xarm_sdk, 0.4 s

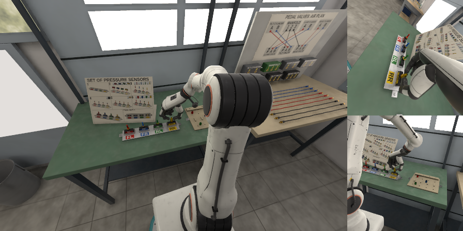R 553 -20 918, 2 -1 -100, 31 95 0, 6, tips 24 47 155, 25 87 157, 9 62 105, -14 57 93, -30 56 85. Base. Camera 19 131 1492, 68 -21 -70, -30 -95 0
arm.set_servo_cartesian([552.9, -19.8, 917.6, -179.9, 1.5, 162.0])
arm.set_gripper_position(40)
arm.move_thumb(23.8, 46.6, 154.7)
arm.move_index(25.3, 86.8, 156.5)
arm.move_middle(8.9, 61.8, 105.1)
arm.move_ring(-14.1, 57.1, 93.4)
arm.move_little(-30.2, 55.5, 84.5)
base.move(0.0, 0.0, 0.0)

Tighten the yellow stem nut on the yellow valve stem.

arm.set_servo_cartesian([551.8, -17.3, 916.0, -180.1, 0.2, 184.1])
arm.set_gripper_position(37)
arm.move_thumb(23.8, 46.8, 154.7)
arm.move_index(25.3, 86.4, 156.5)
arm.move_middle(8.8, 61.5, 104.9)
arm.move_ring(-14.1, 57.1, 93.5)
arm.move_little(-29.8, 55.6, 84.3)
base.move(0.0, 0.1, 0.0)
